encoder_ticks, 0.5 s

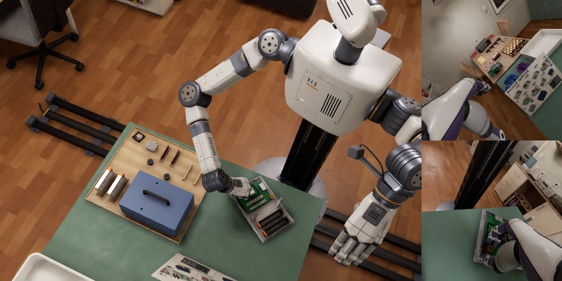R joints 42 34 -75 89 89 -78 -97, 370 -105 37, 0 0 -100, -80 60 0, 19, tips 15 30 124, 24 64 126, 6 63 125, -10 40 64, -22 39 59. L joints 109 54 -66 104 82 -102 47, 523 259 602, 0 0 -100, -100 0 0, 96, tips 15 12 123, 21 -106 124, 4 -106 125, -13 -107 122, -28 -104 102. Torso joints 783. Base. Camera 954 171 1487, -42 -30 -86, -62 79 3
2531,2435,1190,3062,3063,1162,939,19,15,30,124,24,64,126,6,63,125,-10,40,64,-22,39,59,3287,2661,1299,3227,2978,892,2579,96,15,12,123,21,-106,124,4,-106,125,-13,-107,122,-28,-104,102,783,0,0,2048

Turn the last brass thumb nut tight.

2546,2413,1178,3041,3065,1120,889,17,15,32,124,24,61,126,6,61,125,-10,40,66,-22,39,59,3286,2663,1300,3227,2978,894,2578,96,15,12,123,21,-106,124,4,-106,125,-13,-107,122,-28,-104,102,783,0,0,2048
